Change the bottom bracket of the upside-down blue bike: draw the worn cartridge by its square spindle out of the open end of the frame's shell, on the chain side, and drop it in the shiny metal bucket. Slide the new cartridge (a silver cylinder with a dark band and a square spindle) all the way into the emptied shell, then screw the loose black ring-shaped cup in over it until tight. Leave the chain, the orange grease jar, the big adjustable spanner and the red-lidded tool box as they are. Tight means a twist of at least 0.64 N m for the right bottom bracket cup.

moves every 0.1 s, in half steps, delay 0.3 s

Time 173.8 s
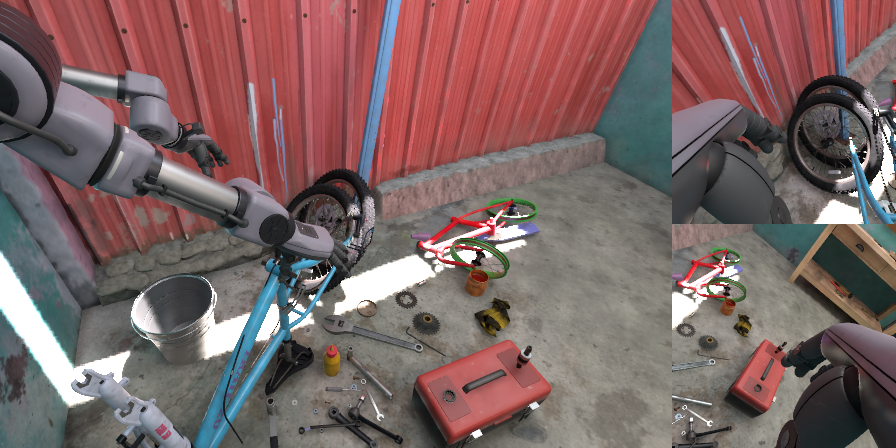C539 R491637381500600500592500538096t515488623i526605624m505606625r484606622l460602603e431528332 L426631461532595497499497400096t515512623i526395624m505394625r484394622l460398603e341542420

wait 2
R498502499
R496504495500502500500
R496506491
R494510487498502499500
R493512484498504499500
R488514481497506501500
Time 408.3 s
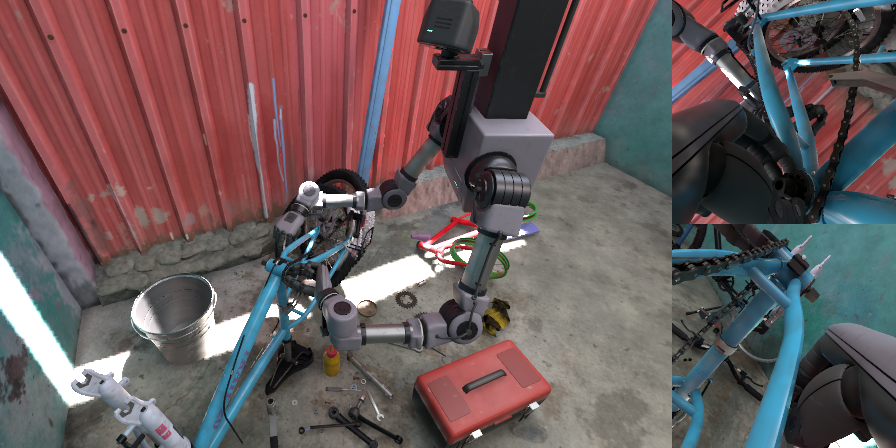C539 R461726486474590466462458417000t513539623i521549625m505549625r489541560l473538555e556701538 L473702437408499540461482410025t515472624i522433625m505431625r489459562l473462556e584704400

R510502495 L483498508t502486496i499507498m500508497
R511502493 L479498508
R515502491 L476498508499498502500t502483495i499508498m500509497r500500499l500500499
R518502490i500503500 L474498512499496502500
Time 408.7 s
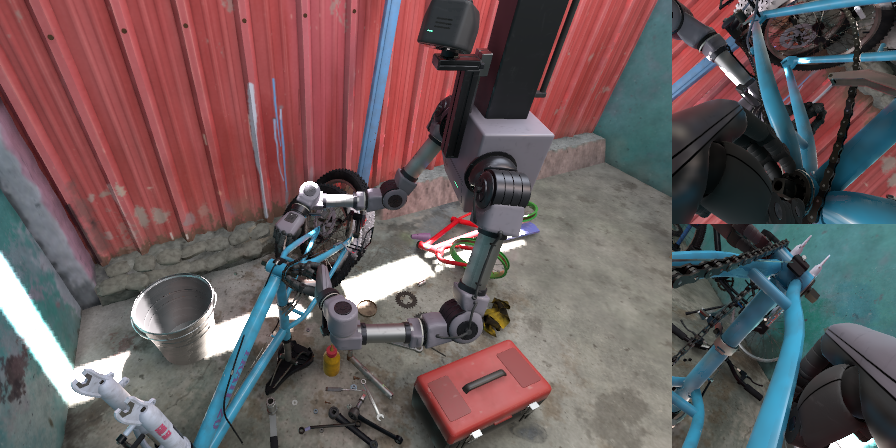C539 R461726486474590466462458418000t513539623i521549625m505549625r489541560l473538555e557701538 L473702437408499539462483409025t514472624i522433625m505431625r489459561l473462556e585704401

R519502488i500503500 L471498512t503481495i499509498m500510497
Ri500503500 L469498511500498500500
R519502488i500503500 Lt503479494i499509498m500511497
Ri500503500 Lt503478493r500500499l500499499
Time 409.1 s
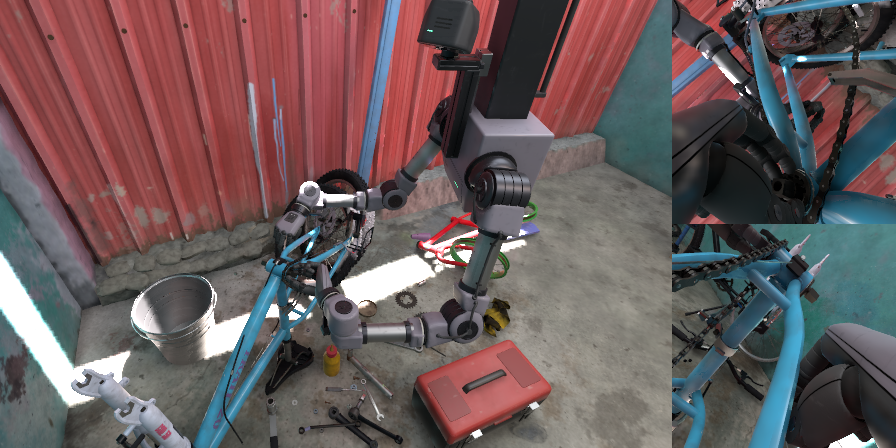C539 R461726485475591466461458418000t513539623i521549625m505549624r489541560l473538555e557701538 L473702438407499537463483409025t514472623i522434624m505431624r488459560l473462555e585704401

Ri500503500 Lt504476493i499510498m500512497
Ri500503500
Ri500503500 Lt504474491i499511497m500513496r500499499
Ri500502500
Ri500502500 Lt504472490i499512496m500513496l500500499
L469496511496498502500
L468496510486498508500t504470489i499513496m500514495r500500499
L468496510475500513500t504469488m500515495
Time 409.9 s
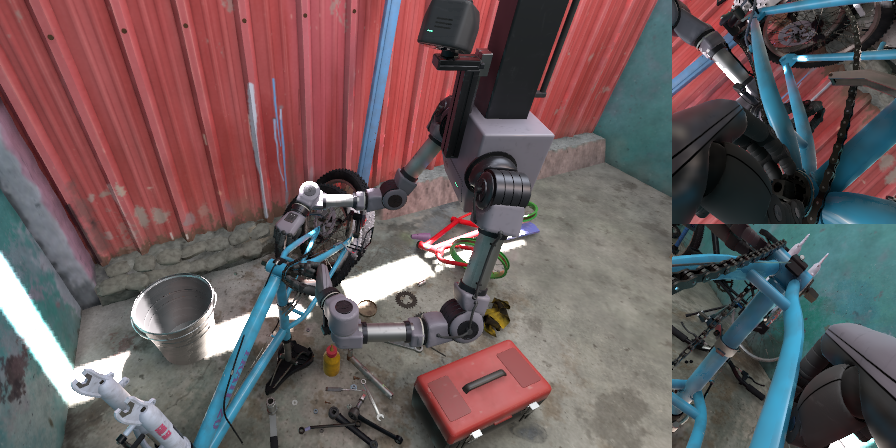C539 R461726485476591466460458418000t513539623i521549625m505549624r489541560l473538555e556701538 L473702438407499537463484408024t514473623i522435624m505431624r488458559l473461554e585704401

L468498510469500516500t504468488i499514496
L468498510469500516500t503467487m500516495
Ri500503500 L468498510479500511500t502466486i499515495m500516494l500500499
Ri500503500 L466500509490500505500t501465485r500499499
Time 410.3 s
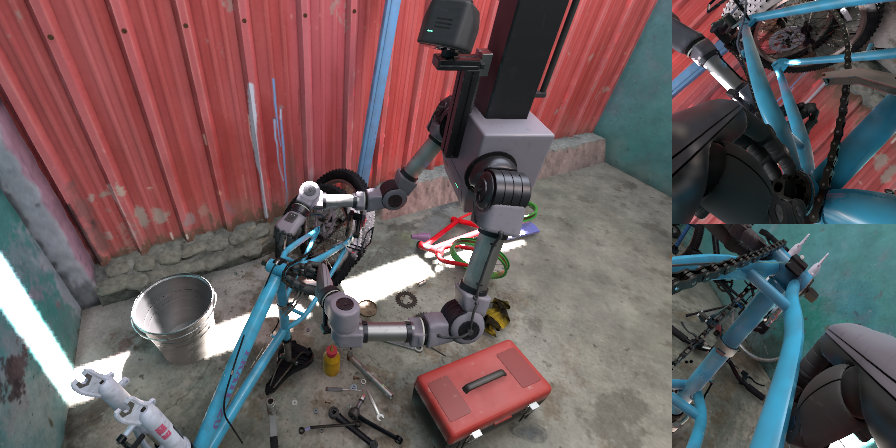C539 R461726485476591466460458418000t513539623i521549625m505549624r489541560l473538555e556701538 L473702438407498537465471411024t516473623i522435624m505432624r488458558l472461553e586704400

Ri500503500 L466500509t500464485i499516495l500499499
Ri500502500 Lt500463484m500517493
Ri500502500 Lt500462483i499517494
Ri500502500 L466500509491500506500
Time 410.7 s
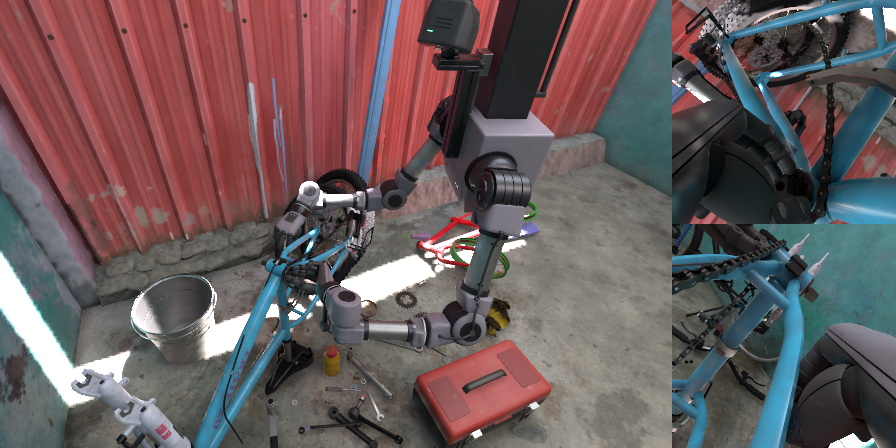C539 R461726485476591466460458418000t513539623i521549625m505549625r489541560l473538555e556701538 L473702438407498538466460415024t520473624i522435624m505433624r488457557l472460552e586703399

Ri500502500 L466500509486500508500t501460482i499518494m500518492r500500499
Ri500502500 L466500509483498508500
Ri500502500 L466500509483498508500
Ri500502500
Ri500502500
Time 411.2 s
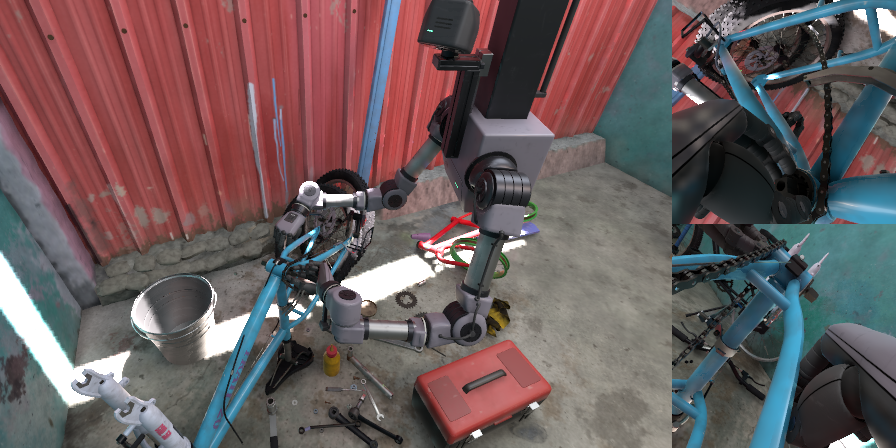C539 R461726485476591466460459418000t513539623i521549625m505549624r489541560l473538555e556701538 L473702438407497538467455417024t521473624i522435624m505433624r488457556l472460552e586703398

Ri500502500
Ri500502500
Ri500502500 L464502508495500504500
Ri500502500 L464502508490500505500
Ri500502500 L464502508486500508500
Ri500502500 L464502508482500510500
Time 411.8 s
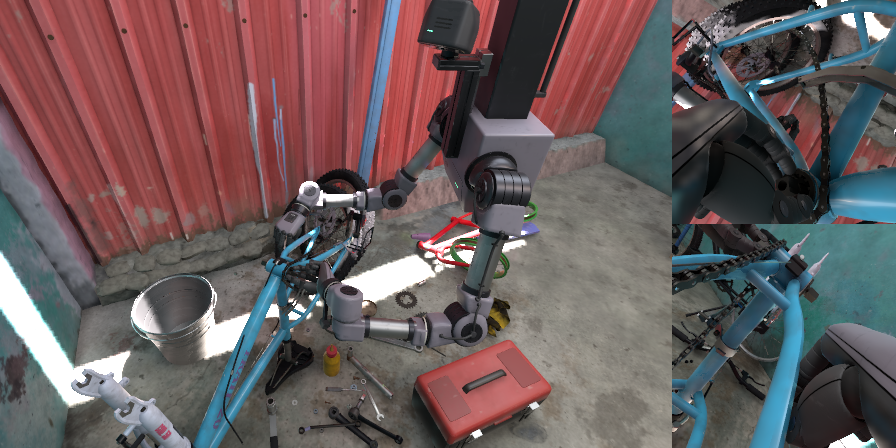C539 R461726485476591466460459418000t513539623i521549625m505549625r489541560l473538555e556701538 L473702438407497537469451419023t522473624i522435624m505434624r488457556l472460552e586703398

Ri500502500 L462502507482500510500
Rt501504499i500502500
Ri500502500
Ri500502500
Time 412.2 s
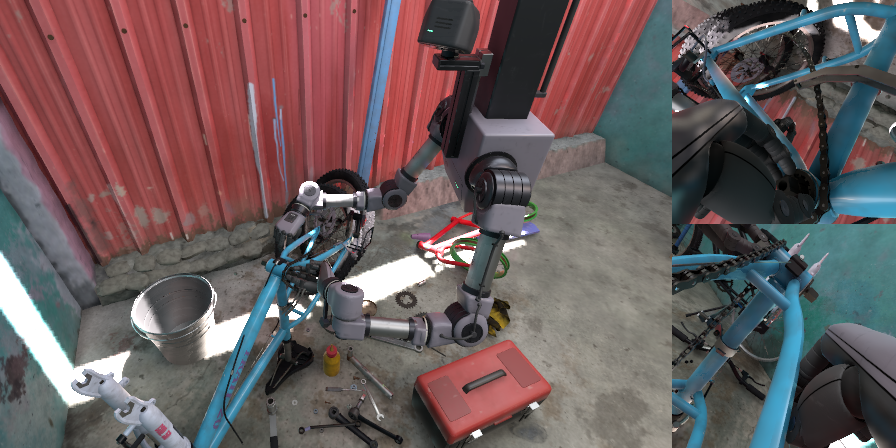C539 R462726485476591466460459418000t513539623i521549625m505549625r489541560l473538555e556701538 L473702438407497537471444423023t524473624i522435624m505434624r488457556l472460552e587703397

Ri500502500
Ri500502500
Ri500502500 L464500505489500507500
Ri500502500 L464500505483500508500
Ri500501500 L464500505482500510500
L464500505482502510500
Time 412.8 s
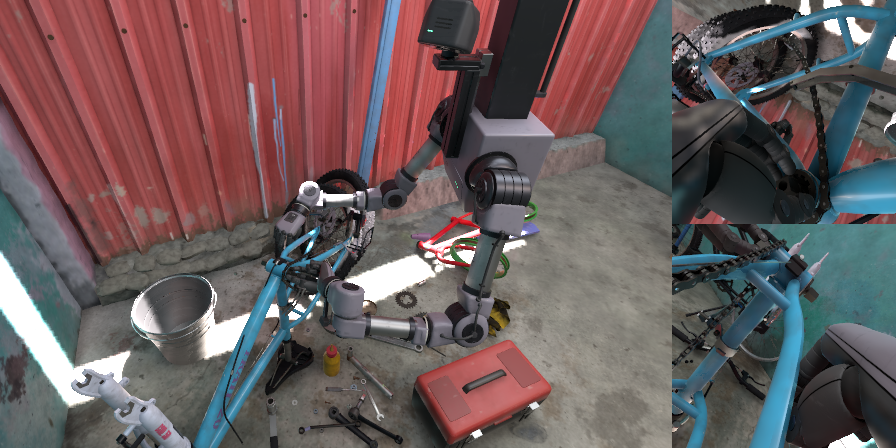C539 R462726486476591466460459418000t514540623i521549625m505549625r489541560l473538555e556701538 L473702438407497537471443423023t524473624i522435624m505434624r488457556l472460552e587703397

hold
hold
Ri500502500
Ri500502500
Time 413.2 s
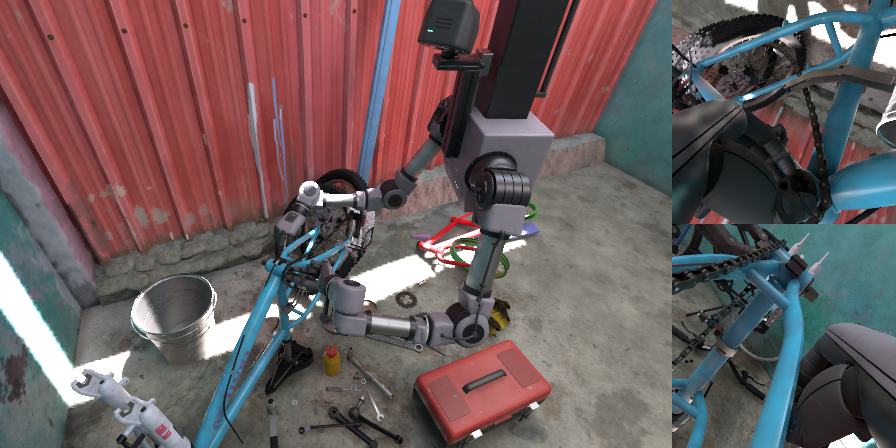C539 R461726485476591466460459418000t514540623i521549625m505549625r489541560l473538555e556701538 L473702438407497538473434430023t524473624i522436624m505434624r488457556l472460552e587702396

Ri500502500 L469494509t499461483m500517493l500500499
R513502491i500502500 L478494505502500501500t497470489i499511497m500512495r500501502l500501501
R508502495i500502500 L488494500508500498500t496489497i500501500m500503499r500501505l501502505
R501502498i500502500 L500494496511502497500t494503500i501493501m500496501r500502509
R497502501i500502500 L509494494511502497500t493506500i501493501m500496501r500502508l500501505
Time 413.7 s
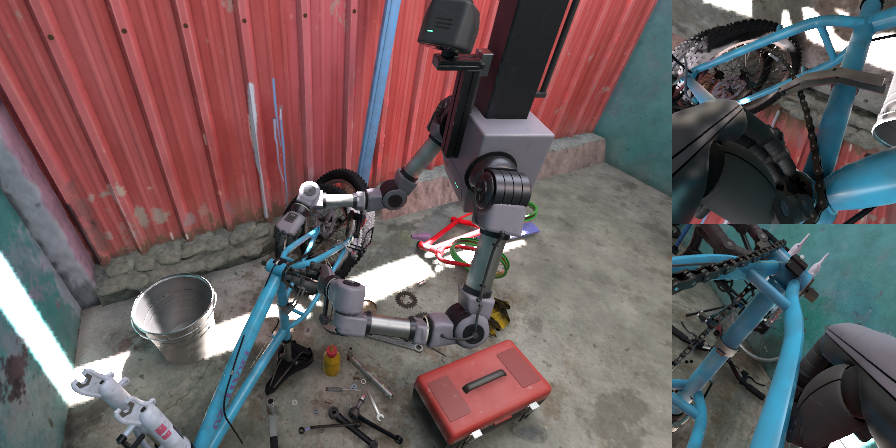C539 R461726485476591466460459418000t514540623i521549625m505549625r489541560l473538555e556701538 L473703438407497538474433430023t522473624i522436624m505433624r488457556l472460551e587702396

Ri500502500 L509496496t494508501i501493501m500497501r500501505l500501504
Ri500502500 L507502497503500499500t498505501
R500500500i500502500 L503502499t500501500i500499500l500500502
Ri500502500 Lt501499500i500501500
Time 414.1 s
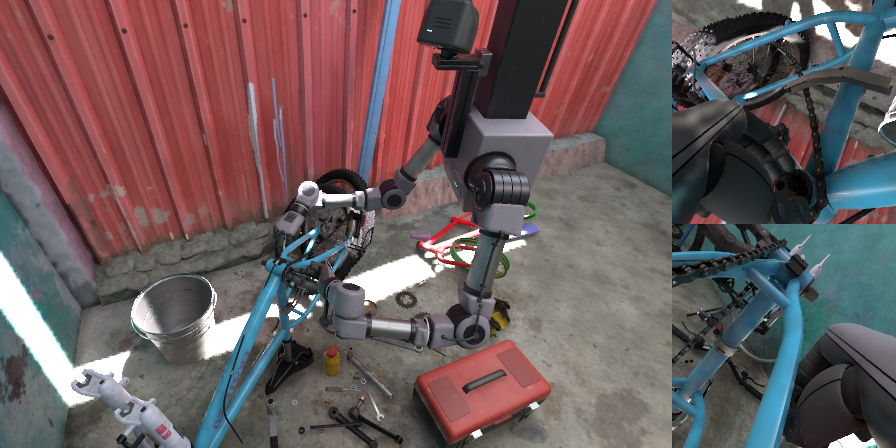C539 R461726486475591466462458418000t514540623i521549625m505549625r489541560l473538555e556701538 L473702437408496538472439426029t517474624i523430625m505430625r489460564l473462556e588702395

Rt501503499i500502500 L502500501501500498500t501498500m500502500
Ri500502500 L501500498508500495500t500498500m500502499
Ri500502500 L501500498514502492500t501489498i500505499m500506498r500500499l500500498
Ri500502500 L500500500522502491500t500499500i500501500m500501500r500501500l500500499
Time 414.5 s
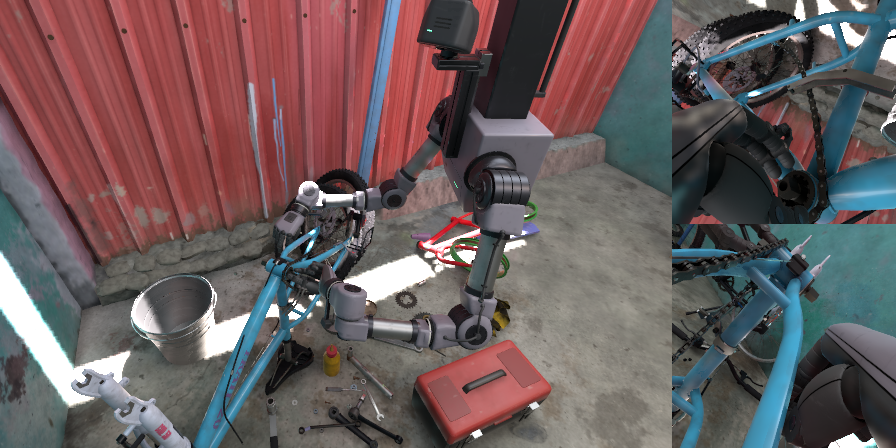C539 R461726486474590466462458417000t514540623i521549625m505549625r489541560l473538555e556701538 L474702437407496538472440425035t515478624i523428625m505428626r489460566l473462560e589702395

Ri500502500 L500500500527502486500t501493498i500504499m500504499r500500499l500500499
Ri500502500 L500500500528502485500t499505501i500499501m500498501r500500501l500500501
L501500498530502486500
L501500498530502486500m500497501
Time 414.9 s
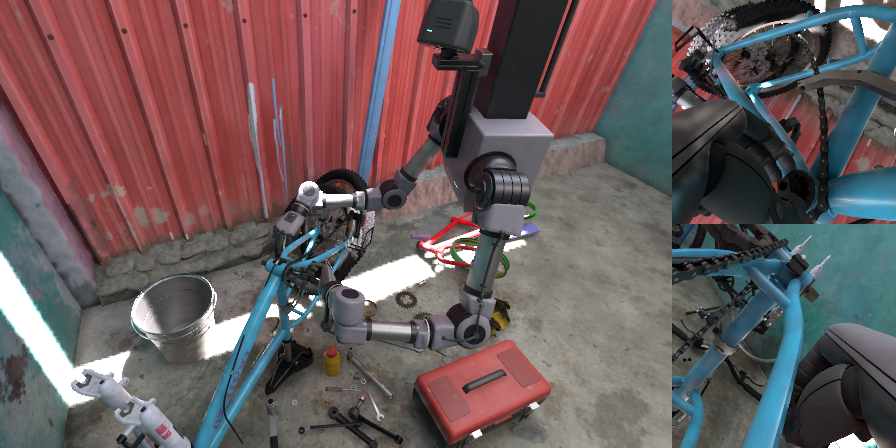C539 R461726486474590466462458417000t514539623i521549625m505549625r489541560l473538555e556701538 L474702437408498539466456417026t515472623i523430625m505432625r489460565l473462558e588702396

L500500500527502486500
L495500504518500490500
Ri500503500 L492500505508500495500
Ri500503500 L492500505
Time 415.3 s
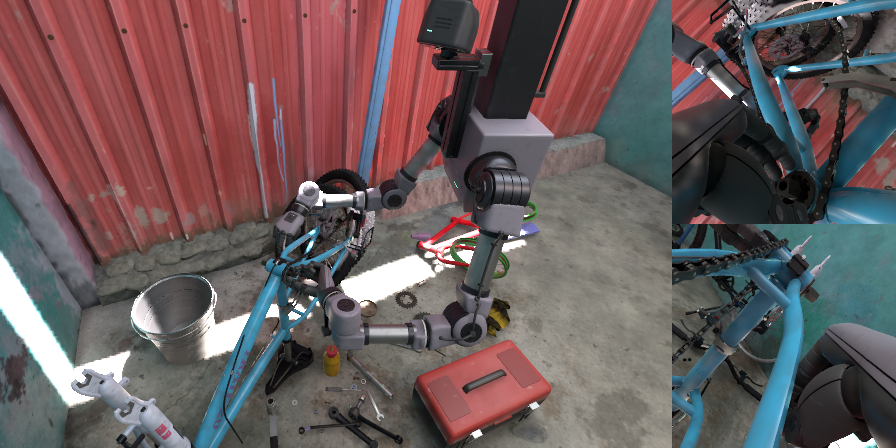C539 R461726486474590466462458417000t514539623i521549625m505549625r489541560l473538555e556701538 L474702436408499540461479410031t515476624i523430626m505430625r489460566l473462559e586703399

Ri500503500 L494500501
Ri500502500
L497500501t501500500
Li500501499
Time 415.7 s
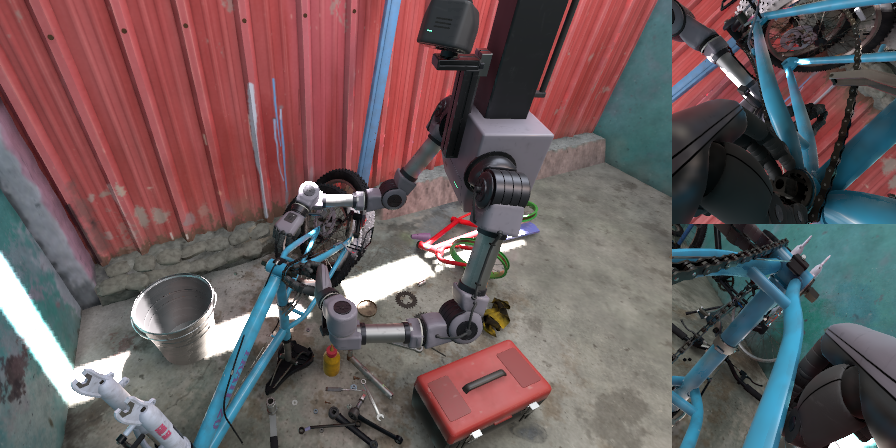C539 R461726486474590466462458417000t514539623i521549625m505549625r489541560l473538555e556701538 L473702437408500540461483410032t514476624i523430626m505430625r489460566l473462559e585704400

hold
Ri500503500 Lt501493499i500505499m500504499
Ri500503500 Lt501492499r500500498l500500499
Ri500503500 Ll500500498
Ri500502500 Lr500500498
Ri500502500 Lt500496499i500504499m500503499
Ri500502500 Lm500504499r500500499
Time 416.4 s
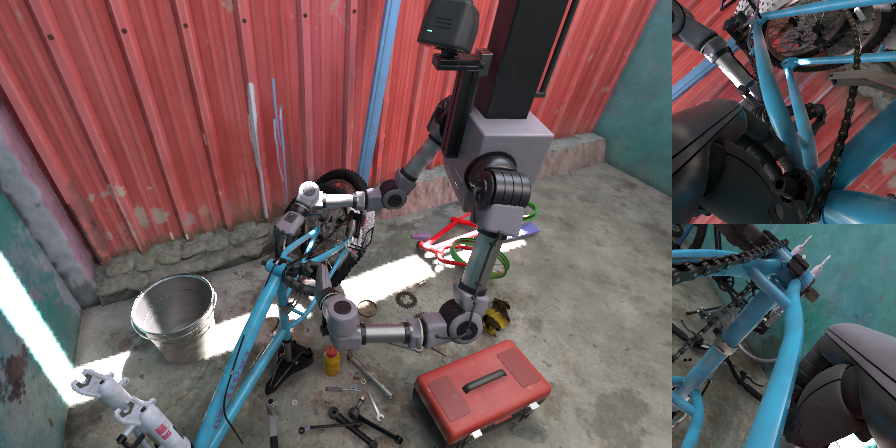C539 R461726486474590466462458417000t514539623i521549625m505549625r489541560l473538555e556701538 L473702437408500540461483410026t515472624i522432625m505431625r489460565l473462558e585704400

Ri500502500
Ri500502500
Ri500502500
Ri500502500
Ri500502500
Ri500502500
Ri500502500
Ri500502500
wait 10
R504500498 L492500502
R507500497 L488500504
R508502495 L485498505
R510502495 L482498505500498500500t501494499i500504500r500500499l500500499
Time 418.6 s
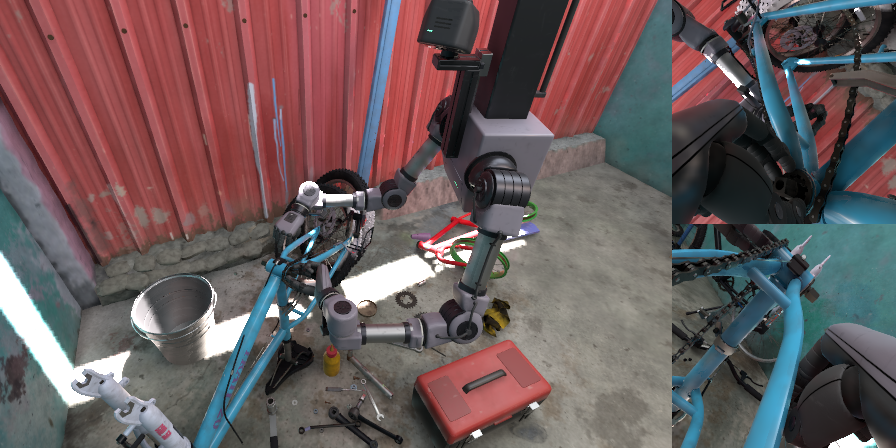C539 R461726486474590466462458417000t514539623i521549625m505549625r489541560l473538555e556701538 L473702437408500540461483410026t515472623i522432625m505431625r489460563l473462557e584704400

R511502493 L479498508
R515502491 L476498508t501492499i500505499m500506499
R518502490 L472498511t502491499i500506499r500499499
R519502488i500503500 L471498512499498502500t502489498i499507498l500499499
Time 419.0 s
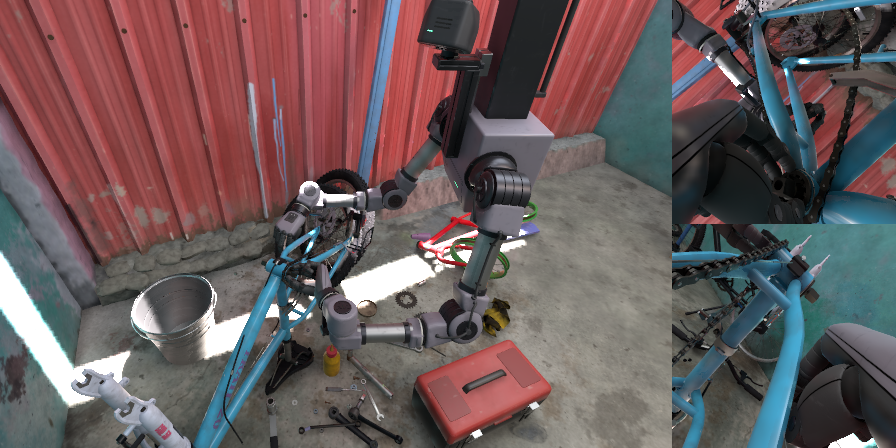C539 R461726486474591466462458418000t514539623i521549625m505549625r489541560l473538555e557701538 L473702437408500539461483409026t514472623i522432625m505431625r489460563l473462557e584704401

Ri500503500 L469498511t502488498m500507499
Ri500503500
Rt500503499i500503500 Lt502486497i499507498m500508498r500500499
Ri500503500 Lt502484496i499508498l500500499
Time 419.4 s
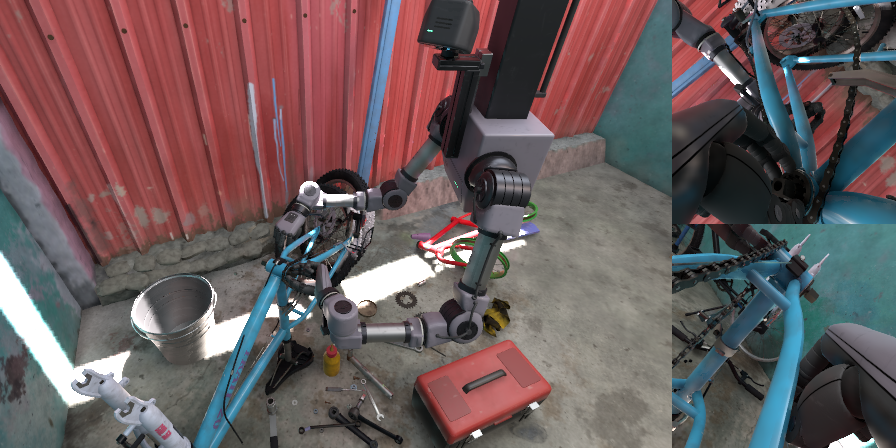C539 R461725485475591466461458418000t514539623i521549625m505549625r489541560l473538555e556701538 L473702438408499538462483409026t514473623i522433625m505431624r489459562l473462556e585704401

Ri500503500 L469496511497502501500
Ri500503500 L469496511489502507500t503482496i499509498m500510498r500500499
Rt501503499i500503500 L469498511476500511500
Ri500503500 L466498512471500512500t502480495i499510498
Ri500502500 L466496512473502514500t502479494i499511497m500511497r500500499l500500499
L466496512482502510500t501477494
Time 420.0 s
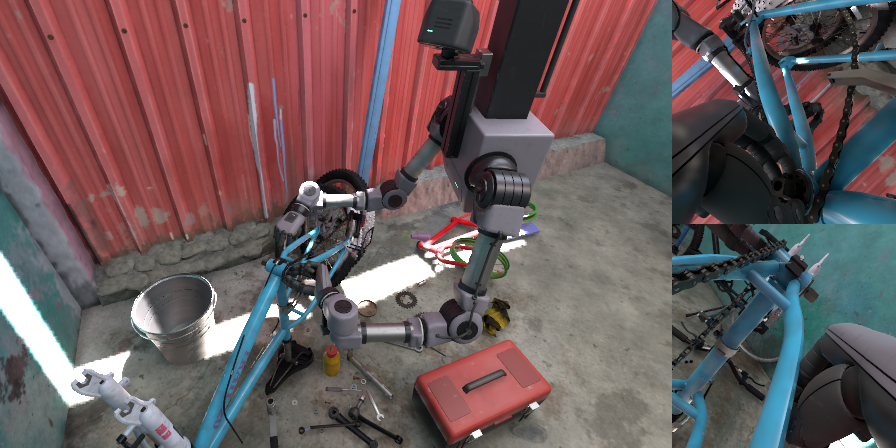C539 R461725485476591466460458418000t513539623i521549625m505549625r489541560l473538555e556701538 L473702438408499538463477410026t515473623i522433625m505431624r488459561l473461555e585704400

hold
Ri500503500 Lt500475493i499511497m500512496
Ri500503500
Ri500503500 Lt500473491i499512496m500514495r500499499l500499499
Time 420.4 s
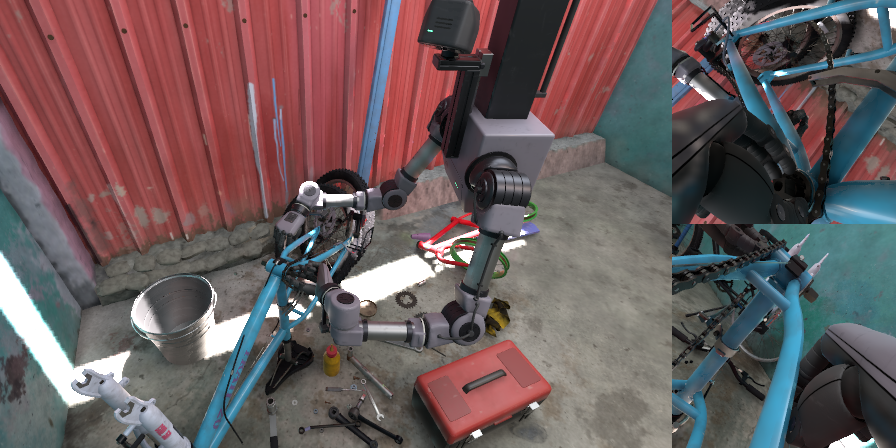C539 R461725485476591466460458418000t513539623i521549625m505549625r489541560l473538555e556701538 L473702438408498538465462414025t518473623i522435624m505431624r488459560l473461554e585703399

Ri500503500 L466496512492502505500
Ri500503500 L466496512487504506500t501471490i499513496
Ri500503500 L466498512484504507500
Ri500503500 L465498514484504507500t500470489i499515496m500516495r500500499
Ri500503500 Lt499469488i499515495m500516494l500500499
Ri500503500
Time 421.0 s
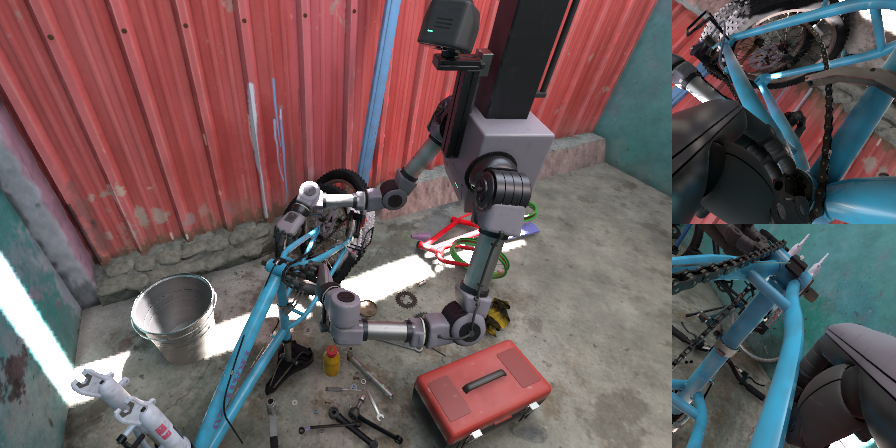C539 R461725485476591466460458418000t513539623i521549625m505549625r489541560l473538555e556701538 L473702437408498539465458416025t519472623i522434625m505431625r488458559l472461553e585703398

Ri500503500 Lt499467487i499516494m500517493
Ri500503500
Ri500503500 L465500514493502503500t499465486i499517494m500518493r500499499
Ri500503500 L465500514490504505500
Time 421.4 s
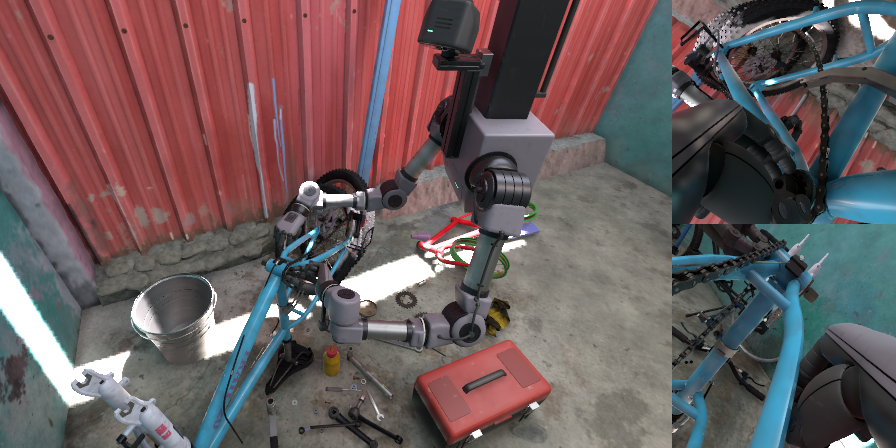C539 R461725485476591466460458418000t513539623i521549625m505549625r489541560l473538555e556701538 L473702438408498540466454418024t520472623i522434625m505431625r488458558l472461552e585702398

Ri500503500 L465500514487504506500t500464484i499519494m500519492l500499499
Ri500503500 L466500512484504507500t499463484m500520492r500500499
Ri500503500 L466500512481504507500t499462483i498520493
Ri500502500
hold
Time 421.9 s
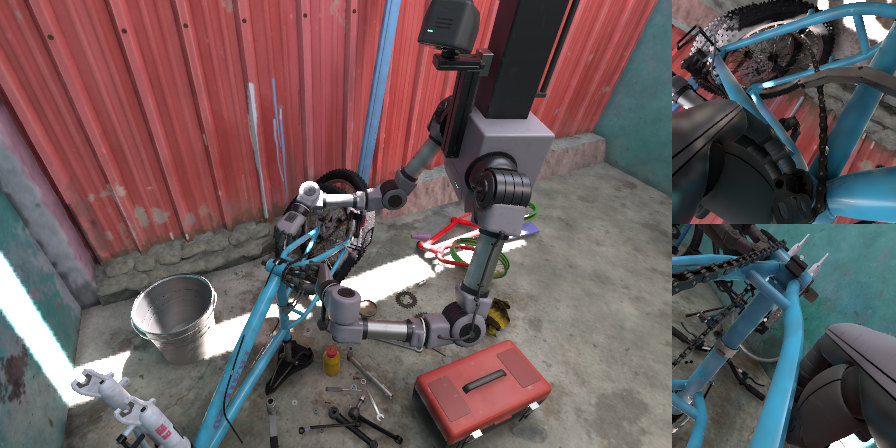C539 R461725485476591466460458418000t513539623i521549625m505549625r489541560l473538555e556701538 L473702438408498540466449421024t522472623i522434625m505431625r488457557l472460552e585702397

hold
L465502511490504505500
L465500511484506507500
L465500511481506507500
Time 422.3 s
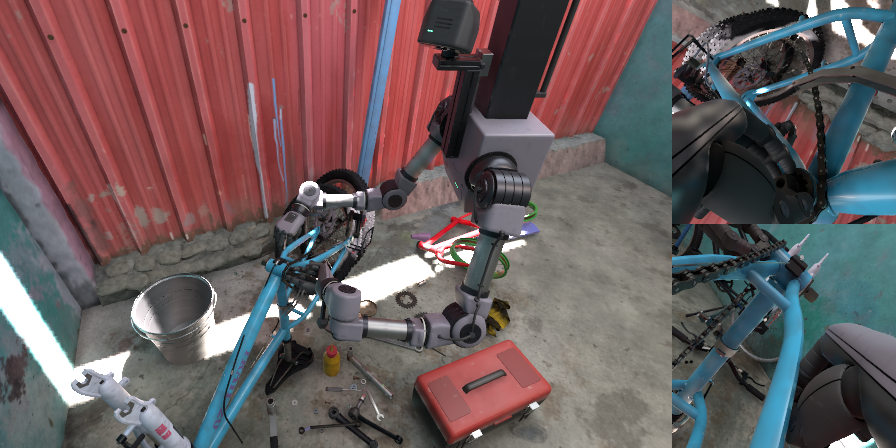C539 R461726485476591466460458418000t513539623i521549625m505549625r489541560l473538555e556701538 L473702438409499541467445423024t523472623i522434625m505432625r488457556l472460551e585702397

L465502511481504507500
Ri500503500 L466502512487504506500
Ri500503500
Ri500502500
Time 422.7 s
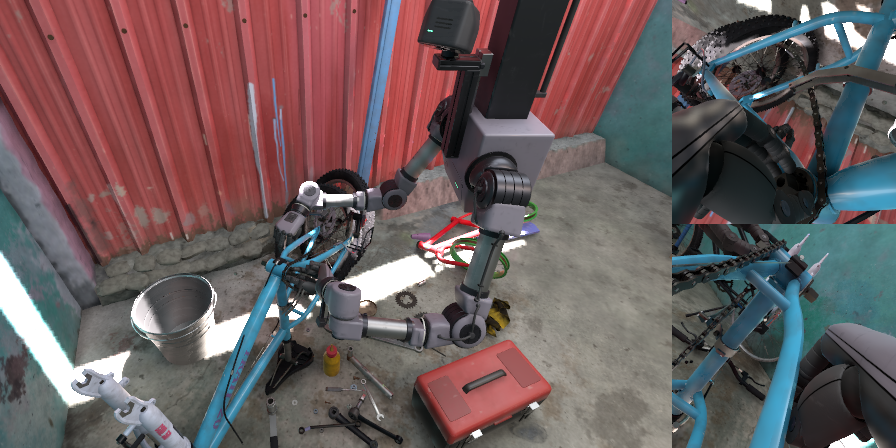C539 R461725485476591466460458418000t513539623i521549625m505549625r489541560l473538555e556701538 L473701438409499542467439428023t525471622i522433625m505431625r488457556l472460551e584701396

hold
L465502511492504502500
L465502511488504504500
L465504511483504508500
L465504511482504510500
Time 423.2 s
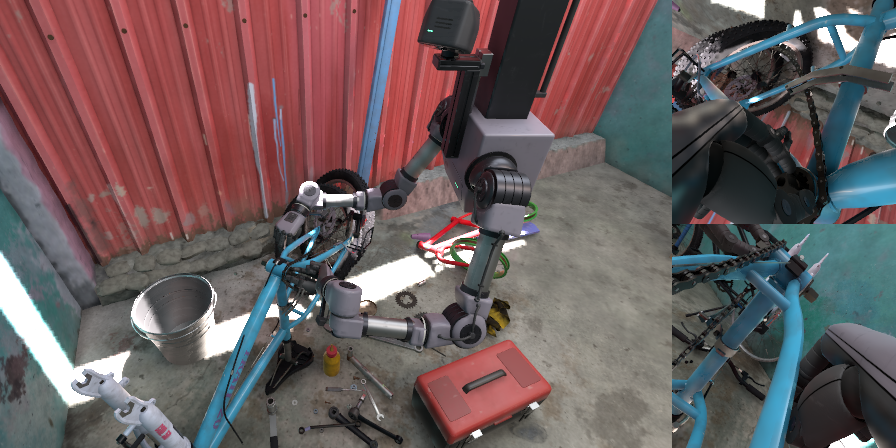C539 R462725485476591466460458418000t513539623i521549625m505549625r489541560l473538555e556701538 L473701438409499542468437430023t526471622i522433625m505432625r488457556l472460551e584701396

L465504511483504508500
Ri500502500 L463504510485504505500
Ri500502500
Ri500502500
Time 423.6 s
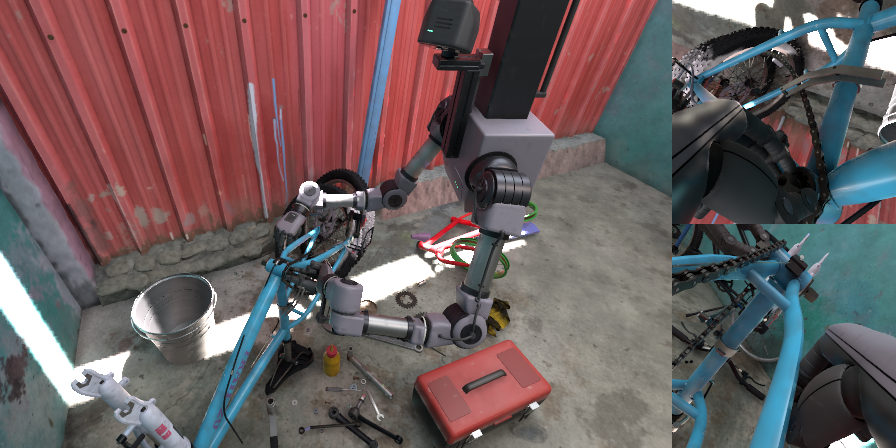C539 R462726485476591466460459418000t513539623i521549625m505549625r489541560l473538555e556701538 L473701438410498543471430435023t529471622i522434625m505433625r488457556l472460551e585701395

Ri500502500
Ri500502500
Ri500502500 L464506508489504507500
Ri500502500 L464506508483504508500
Ri500502500 L464504508480504509500
Ri500502500 L465504506480504509500
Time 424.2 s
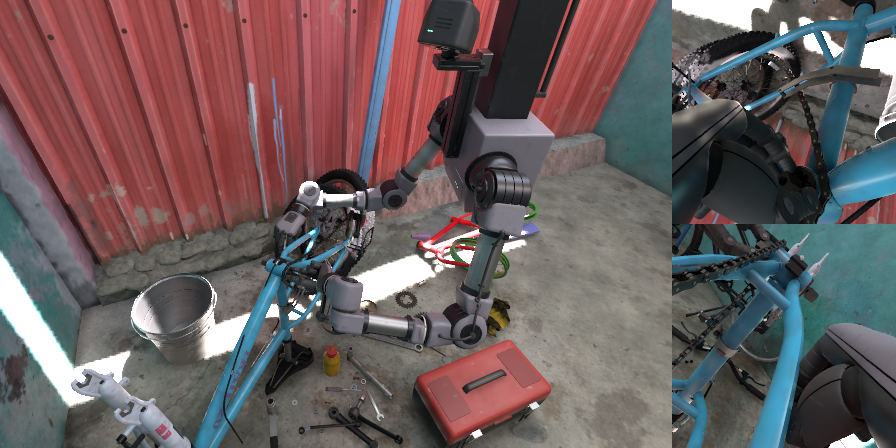C539 R462726485476591466460459418000t513539623i521549625m505549625r489541560l473538555e556701538 L473701438410499543471429436022t529471622i522434625m505433625r488457556l472460551e585701395

Ri500502500 L464506505
Ri500502500 Lt490463484m500517491
Ri500501500
hold
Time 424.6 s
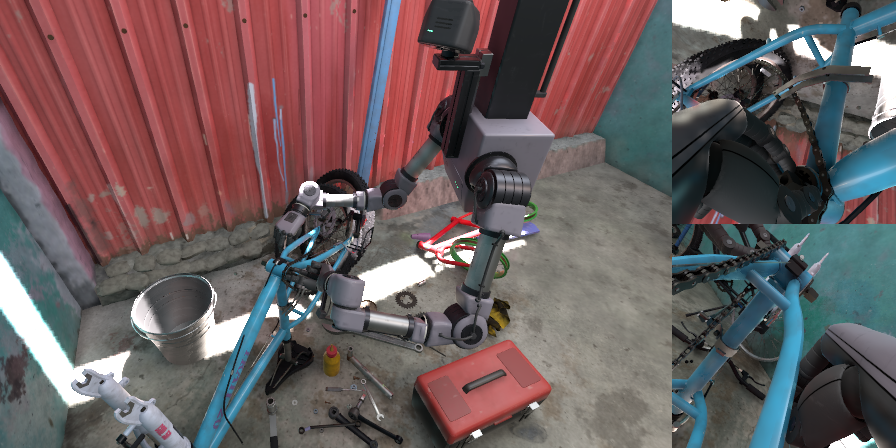C539 R462726486476591466460459418000t513539623i521549625m505549625r489541560l473538555e556701538 L473701438410498543474423442021t532471622i522434625m505434625r488457556l472460551e585701395

Rt501504500 L465506504t491464485i498519493
R513502491 L475506498497504501500t490472491i499514496m500512494r500501502l500501502
R506502494t501504499 L486504491501504498500t488490499i500503499m500502498r500502506l500501504
R501502498 L499504487505502496500t486506502i500496500m500495500r500501507l501503506
R497502501 L507506485506502494500t486510503i500495501m500495500r500501506l501502506
R497502501 L510500492t489511502i500495501r500501505l500501504
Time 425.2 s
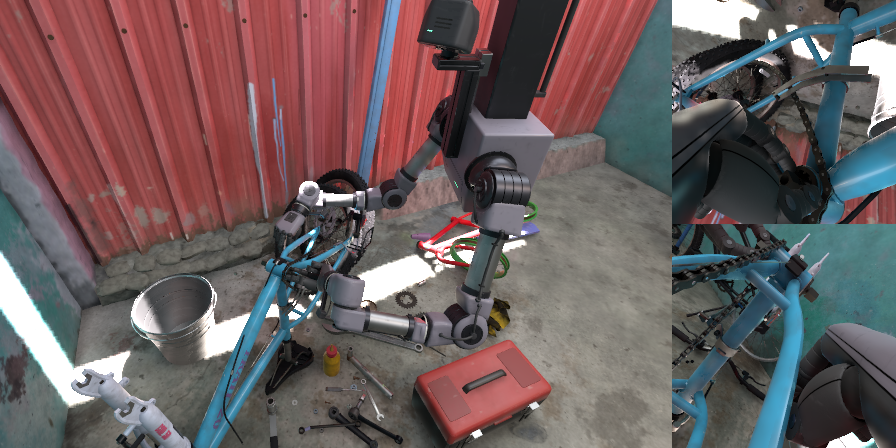C539 R461726486476591466461459418000t514540624i521550625m505550625r489541560l473538555e556701538 L473701438410498543473424440021t531469622i522433625m505433625r488458558l472461553e585701394

L507500497t494505501i500497500
Ri500502500 Lt497501500l500500501
Ri500502500 Lt499499500
Ri500502500 L503500499i500499500m500499500
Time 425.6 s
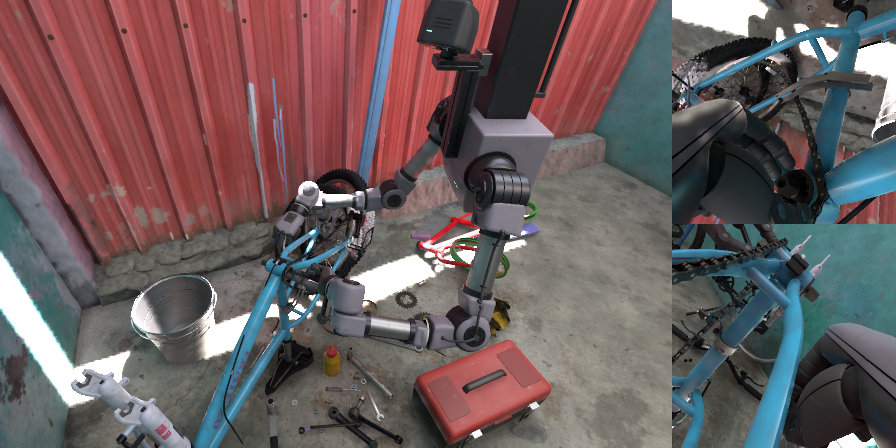C539 R461726486474591466462458417000t514540624i521549625m505549625r489541560l473538555e556701538 L474701436410499544471427438036t517479625i523428626m505428625r489460565l473462559e586700393

R499494502i500502500 L509502496t500504500i500496500m500496500
R494488506i500502500 L513502494t500507500i501493500m500492500
R488482511t501503499i500502500 L520500491t500510500i501490500m500490500
R487474518500498500500i500502500 L524500489t500510500i501490500m500490500
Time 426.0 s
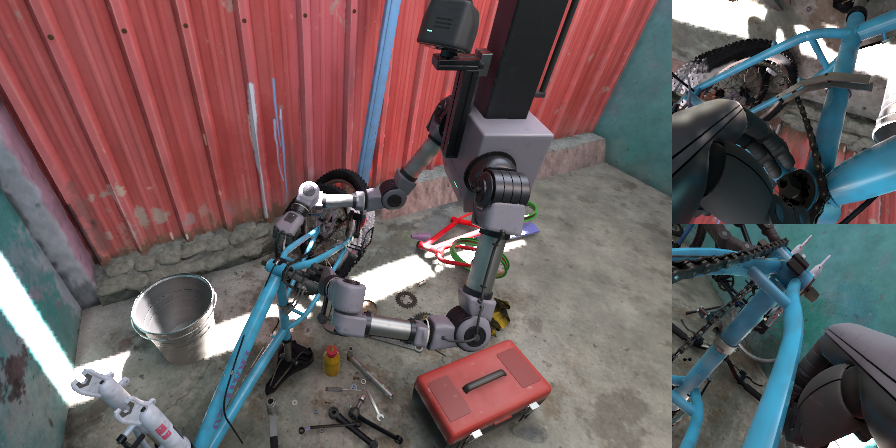C539 R460725486474590466462458417000t514540624i521549625m505549625r489541560l473538555e556701538 L475702436410499544471427439037t515479625i523427625m505427625r489460566l473463559e587700392

R495452523i500502500 L527500486
R505428527i500502500 L531500484
R514418527502500501500i500502500 L534498479
R516414527i500502500 L537496476
